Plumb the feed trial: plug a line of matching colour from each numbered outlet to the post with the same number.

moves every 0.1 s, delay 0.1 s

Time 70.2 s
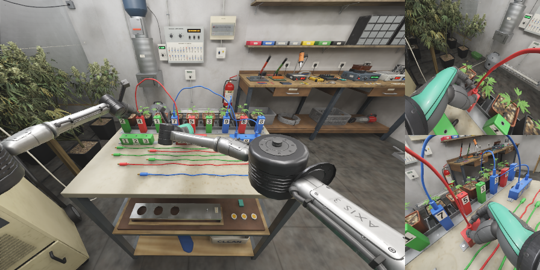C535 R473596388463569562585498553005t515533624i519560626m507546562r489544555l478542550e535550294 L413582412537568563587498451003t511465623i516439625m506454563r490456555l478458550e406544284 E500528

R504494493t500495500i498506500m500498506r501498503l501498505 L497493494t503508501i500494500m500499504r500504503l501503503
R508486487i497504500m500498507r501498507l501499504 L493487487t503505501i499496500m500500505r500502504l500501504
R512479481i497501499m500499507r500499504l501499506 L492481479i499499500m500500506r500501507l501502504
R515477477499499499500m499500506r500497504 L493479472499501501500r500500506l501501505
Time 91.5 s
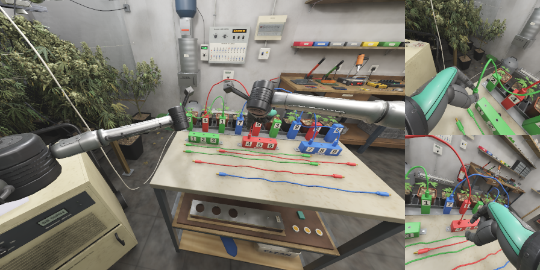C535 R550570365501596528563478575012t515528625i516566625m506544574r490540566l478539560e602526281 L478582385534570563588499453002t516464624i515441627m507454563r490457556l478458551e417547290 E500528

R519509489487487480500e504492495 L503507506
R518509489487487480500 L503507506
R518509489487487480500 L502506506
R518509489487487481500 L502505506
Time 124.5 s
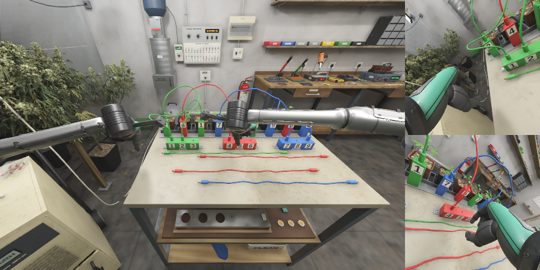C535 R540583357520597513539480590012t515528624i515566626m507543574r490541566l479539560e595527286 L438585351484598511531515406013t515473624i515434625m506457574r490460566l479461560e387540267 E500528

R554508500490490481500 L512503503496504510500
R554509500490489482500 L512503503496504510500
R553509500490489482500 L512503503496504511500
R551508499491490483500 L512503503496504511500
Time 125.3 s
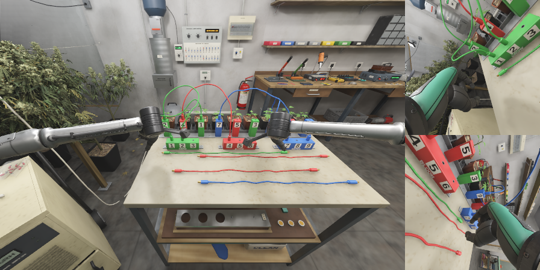C535 R583589357562579502505494600012t515528624i515566626m507543574r490541566l479539560e610527273 L447587354456590503516511402013t515473624i515434625m506457574r490460566l479461560e400538280 E500528

R523504500495496492500 L511503503496504510500
R514502499497497495500 L511503503497504510500
R505501499 L510504502497504509500
L509503502497503509500
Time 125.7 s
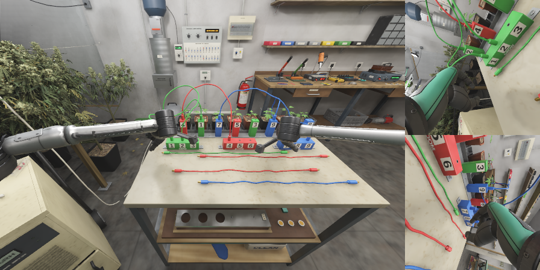C535 R593590357570571501499500600012t515528624i515566626m507543574r490541566l479539560e613527271 L451589355444583500510507401013t515473624i515434625m506457574r490460566l479461560e407538285 E500528

L508502502497503508500
L508502502497503507500
L508502501497503507500
L507502501498502507500
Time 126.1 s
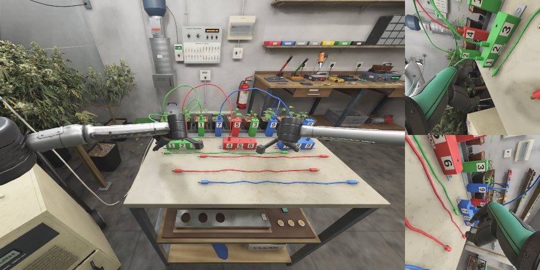C535 R593590357570571501498500600012t515528624i515566626m507543574r490541566l479539560e613527270 L454590355435576499504503400013t515473624i515434625m506457574r490460566l479461560e413538289 E500528

L506502501498502506500
L504501501
hold
L500500500
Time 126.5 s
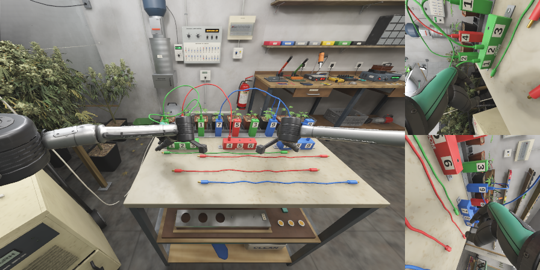C535 R593590357570571501498500600012t515528624i515566626m507543574r490541566l479539560e613527270 L456590356429571499501500400013t515473624i515434625m506457574r490460566l479461560e417538291 E500528

hold
B500499500
B501492500
B504479500
B507464500
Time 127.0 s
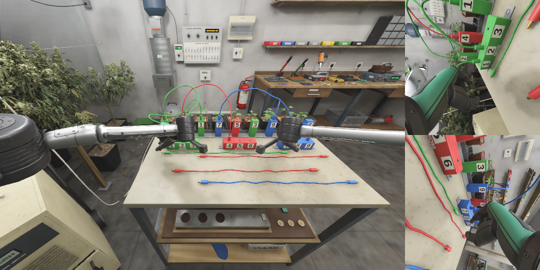C535 R593590357571571501498500600012t515528624i515566626m507543574r490541566l479539560e614527271 L457591356429571499501500400013t515473624i515434625m506457574r490460566l479461560e418538291 E500528

B509452500
B510443500
B510439500
B510440500
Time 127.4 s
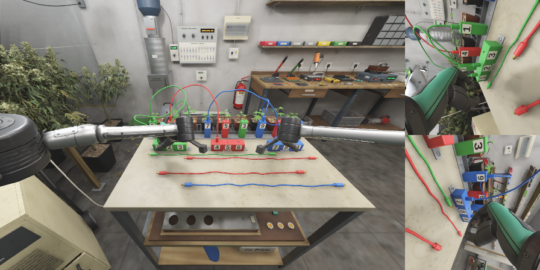C535 R593590357571571501498500600012t515528624i515566626m507543574r490541566l479539560e613527270 L456591356429571499501500400013t515473624i515434625m506457574r490460566l479461560e417538291 E500528

B509446499
B508455499
B506468500
B503482500
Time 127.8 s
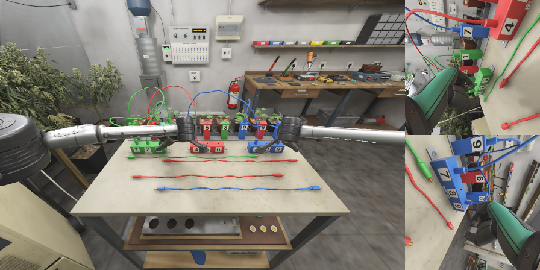C535 R593591357570571501498500600012t515528624i515566626m507543574r490541566l479539560e612527270 L456590356429570499501500400013t515473624i515434625m506457574r490460566l479461560e416538291 E500528

hold
hold
hold
hold
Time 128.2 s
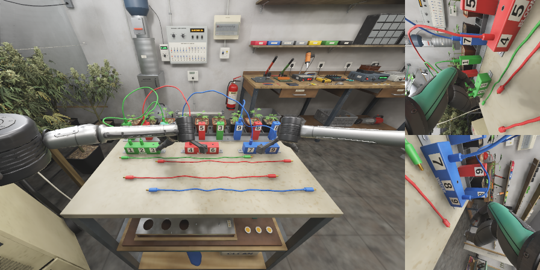C535 R593590357570571501498500600012t515528624i515566626m507543574r490541566l479539560e613527270 L456590356429571499502500400013t515473624i515434625m506457574r490460566l479461560e417538291 E500528

hold
hold
hold
hold
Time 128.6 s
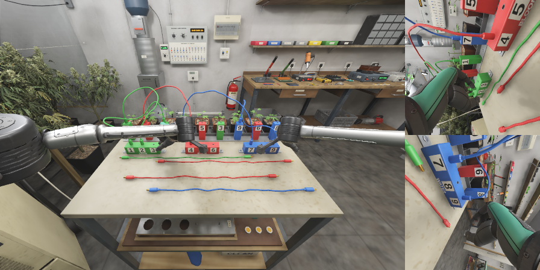C535 R593591357570571501498500600012t515528624i515566626m507543574r490541566l479539560e612527270 L456590356429571499501500400013t515473624i515434625m506457574r490460566l479461560e417538291 E500528

hold
hold
R500515499 L501515498t500498500i500502500
R500529498 L501530495t500497500i500503500
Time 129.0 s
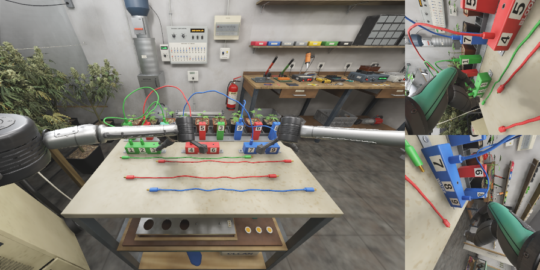C535 R593590357570571501498500600012t515528624i515566626m507543574r490541566l479539560e613527270 L456590356429571499501500400013t515473624i515434625m506457574r490460566l479461560e417538291 E500528

R499535498 L501537495t501488497i502511497m500500498r500500498l500500498
R499530499 L501532496t500499500i500501500m500499500r499500500l501500500
R499525499 L501526497t501491498i501508498m500500499r500500499l500500499
R500521499 L501522498t500505502i499495502m500500501r500500501l500500501e504507501
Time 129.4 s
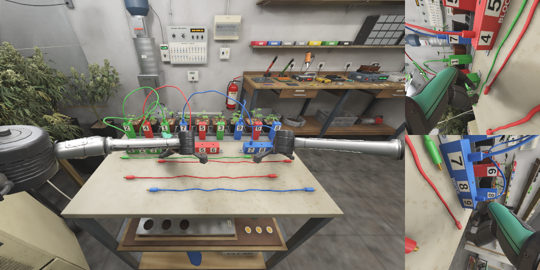C535 R593602356570571501498500600012t515528624i515566626m507543574r490541566l479539560e611532273 L457603354429571499502500400002t516465623i516441624m506456573r490460565l479461559e419544291 E500528

R501515499 L501516499t500496499i500504499m500500499r500500499l500500499
R500512499 L500512499t499506501i499495501m500500501r500500501l500500501
R499506500 L500507500i499496501
Lt500505501i499495501
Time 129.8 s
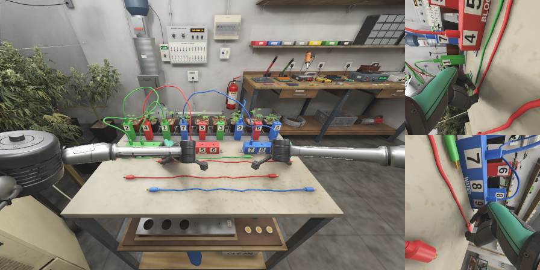C535 R593609356570571501498500600012t515528624i515566626m507543574r490541566l479539560e610534274 L457610354429571499502501400003t515466623i516440624m506456573r490460565l479461559e420547291 E500528

hold
hold
Rt500502500i500497500 Lt501499501i500501501
Rt500504500i500495500 L499501501500499500500t501496501i500503501
Ri501494500 Li501504500
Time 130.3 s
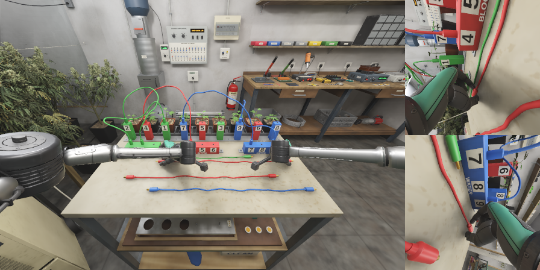C535 R593610356571571501498500600012t514528624i515565626m507543574r490541566l479539560e610535275 L457611354429571499502501400008t514469624i515437625m506456574r490460566l478461560e420547292 E500528

Rt501504500i501493499 Lt501494500i501507500
Rt500504500i501492499 Lt501493500i501507500
Ri501492499 Lt501498499
Rt500504500 Lt502488496i502512495m500500499r500500499l501500499
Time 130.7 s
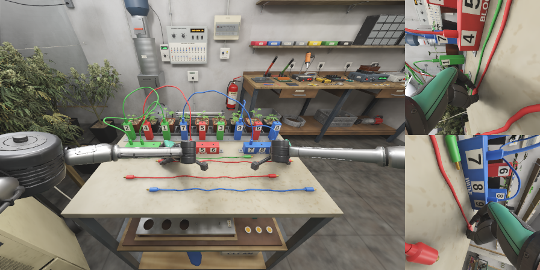C535 R593610356571571502498500600005t515533624i515561626m507543574r490541566l479539560e610535275 L457611354429571499502501400003t514466625i515440627m506456574r490460566l478461560e420547292 E500528

Rt501504499i501493498 Lt503478491i504522490m500500497r500500497l501500497
Rt502514495i503483494m500501498r500500498l500500498 L500499500t504470487i506529485
R500501499t503524490i505474488m500500497r500500497l501500497 L500495499m500500497r500500497l501500497
R500496499t503526489i506472486m500500497 L501490499i506529486m500500497r500500497l501500497
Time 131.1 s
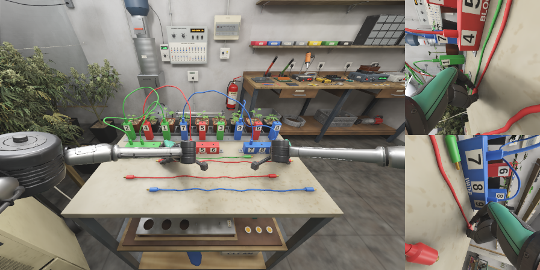C535 R593610356571571502498500600002t515535624i516559626m507543573r490541565l479539559e610534275 L457611354429571499503501400000t515464624i516442626m506456572r490460564l479461557e421547292 E500528

R499489499i506471486m500500497r500500497l501501497 L501485500t503479492i504522491m500500497
R498479500t503523491i505475489m500500497r500500497 L502482500t502486496i503514495m500500497r500500497l500500498
R497475500t501515495i503483494m500500497l500500498 L502481500m500500497l500500498
R498482500t501511496i502487495m500500497r500500497l500500498 L501487500m500500497r500499497l500500498
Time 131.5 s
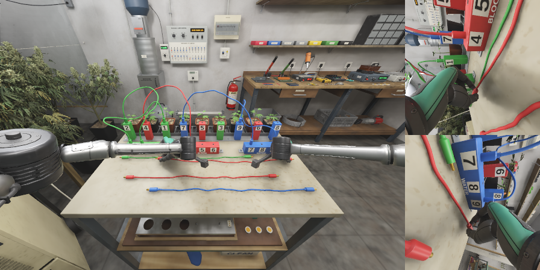C535 R592606356570571501498500600000t515535624i516558626m507544569r490540561l479540555e611533274 L458606354429571499502500400001t514464624i517442626m506456568r490460560l479461555e420545291 E500528

Rm500500497l500500498 Lm500500497l500499498
Rt501512496m500500497r500501497l500501498 L500499500
Rm500500497l500501498 Lm500500497r500499498
R500498500501501500500 L500498499500499499500
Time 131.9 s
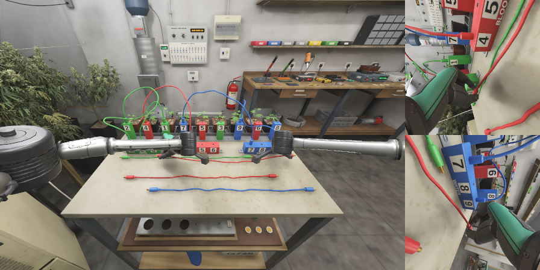C535 R592601356570571501498500600002t515534624i516558625m507544566r490541558l479540553e611531273 L458602354429571499502500400001t514465625i517442626m506456565r490459558l479460552e420544291 E500528

R501489499503503504500m500501498r499501499l500501499 L499489499502497495500m500499498r499499499l500499499
R501478499506506509500 L499478499505495491500
R502469499509509512500 L499469500507492487500e487488495
R500465499510510514500r500501499 L499465500508491485500t503485495r500498499l500499500e486487494
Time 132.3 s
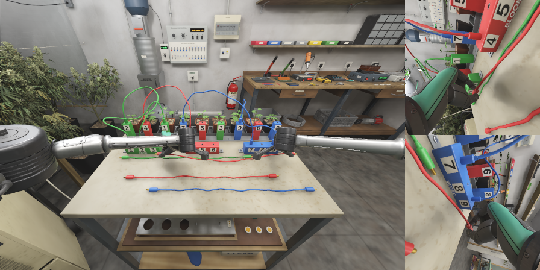C535 R592597356566575501502496600002t515534624i516558625m507545563r490542557l478541551e613531271 L458598354434575498506503400001t514465625i517442626m506455562r490458556l478459551e417543290 E500528

R497464500511511516500 L502464503509490483500e489489495
R493466501512512518500 L505466506510489482500
R491473501513513519500 L509470511510488481500
R490479501513513519500 L513476514511488480500
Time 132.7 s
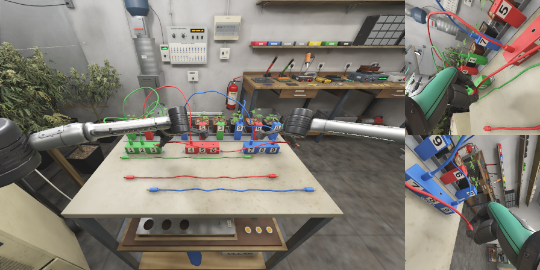C535 R590584356548587505520483597002t515534624i516558625m507545563r490543556l478542551e617528266 L459585356453588501522513403001t515465625i517442626m506455562r490457556l478458551e413538289 E500528

R487484501513513518500 L518481517511488480500
R484486501513513518500 L520483519511489480500
R482488501513513519500 L521484521511489480500
R481489501513512519500 L521485521511489480500t504483494i502517493
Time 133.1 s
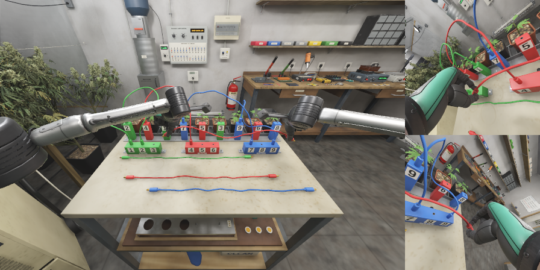C535 R584577357526595515543475587002t515534624i516558625m507545563r490543556l478542551e618529264 L467577363478597509542518411001t515465625i517442626m506455562r490457556l478458551e415539290 E500528

R481488501513512518500e499498501 L522485520511488481500t504480493i502520492e515500506
R481489501513513518500e498496502 L522485520511488481500t504477491i502523490
R481489501513513519500e498498502 L522484520511489480500t504475489i503525488
R481490501513513519500e499501502 L521486520511489480500t505472488i503528487
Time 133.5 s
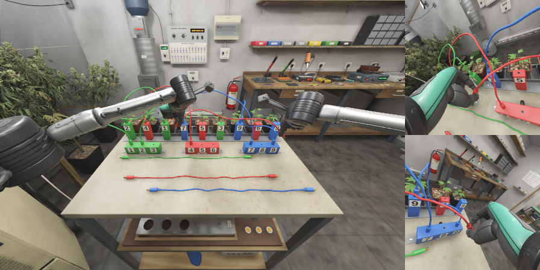C535 R576573358507596528561474575002t515534624i516558625m507545563r490543556l478542551e618528264 L475572371499598520559517421001t515464625i517442626m506455562r490457556l478458551e421540292 E500528

R483493502513512519500e499503502 L520488520511488480500t505472487i502529485
R484496504513512519500e497505505 L520493519511488480500i505529486
R484500507512512518500 L518498521511489481500
R484504511512512517500 L516504522510490483500
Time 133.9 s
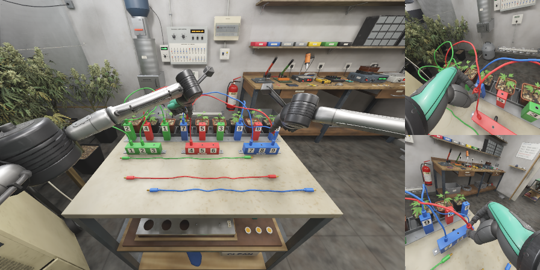C535 R568570360486587548581482556002t515534624i516558625m507545563r490543556l478542551e617530265 L485566381523589539577507437000t515464624i516442626m506455562r490457556l478458551e427542294 E500528

R486511514511511516500 L512512521509492485500
R490517516510509514500t502513496i502487496 L509516519508493487500
R494517516508507511500 L506517515506494489500
R496514513506506508500 L505513512505495491500t502478492i504522491
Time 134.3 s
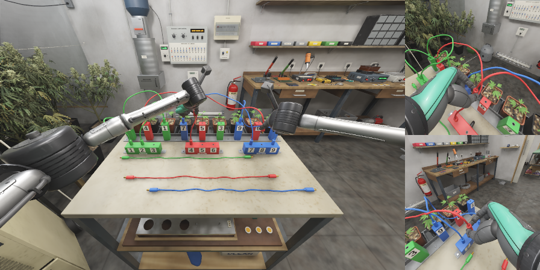C535 R562573365476574563591495541002t515534624i516558626m507545563r490543556l478542551e614533270 L491570390535577553585497447000t515464624i516442626m506455562r490457556l478458551e433547295 E500528

R498508507503504505500 L502507507t501486496i502515495l500500499
hold
L500499499501500500500
L500499499t502485495i503516494l501500500
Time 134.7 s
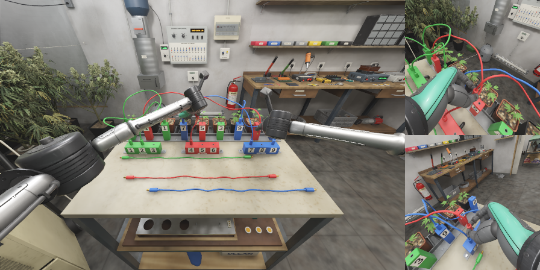C535 R560577369474569568594500535002t515534624i516558626m507545563r490543556l478542551e612535272 L492574393539572558587493451001t514464625i516441626m506455562r490457556l478458550e435550295 E500528

hold
hold
L508503500502500500500
L516506500505500501500
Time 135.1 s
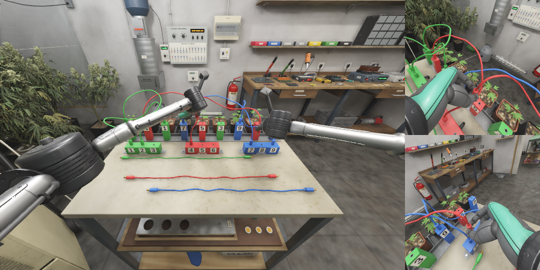C535 R560577369474569568594500535002t515534624i516558626m507545563r490543556l478542551e612535272 L492574393539571558587493451001t514464625i516441626m506455562r490456555l478458550e434550295 E500528

L519509501506500501500
L515509502505500501500e511502501
L508509503
L503508503
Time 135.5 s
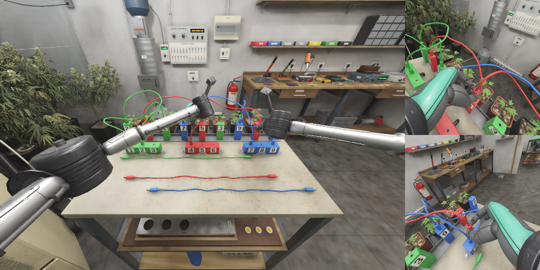C535 R560577369474569568594500535002t515534624i516558626m507545563r490543556l478542551e612535272 L498576394538568563587497451001t514464625i516441626m506455562r490456555l478458550e439552295 E500528

hold
L500502500
hold
hold
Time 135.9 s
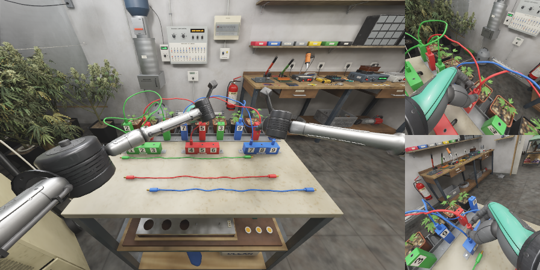C535 R560577369474569568594500535002t515534624i516558626m507545563r490543556l478542551e612535272 L499579395537568563587498451001t514464625i516441626m506455562r490456555l478458550e440552295 E500528

L500500500
L500502500
L499504501
L499505501
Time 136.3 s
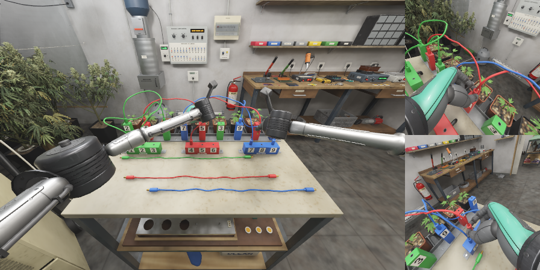C535 R560577369474569568594500535002t515534624i516558626m507545563r490543556l478542551e612535272 L499579395537568563587498451001t514464625i516441626m506455562r490456555l478458550e440552295 E500528

L500503502
L500503501
L500505500
L500506499
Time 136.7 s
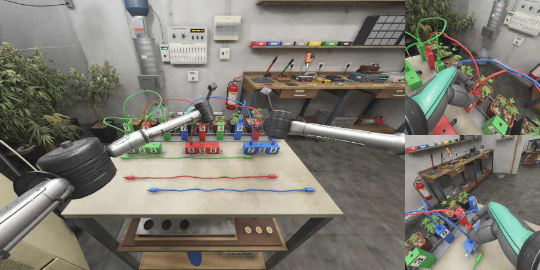C535 R560577369474569568594500535002t515534624i516558626m507545563r490543556l478542551e612535272 L499581396538568563587498451001t514464625i516441626m506455562r490456555l478458550e440553295 E500528

Lt502483494i502517494
Lt503480493i503520492
Lt503478492i504523491
Lt503475490i505525489
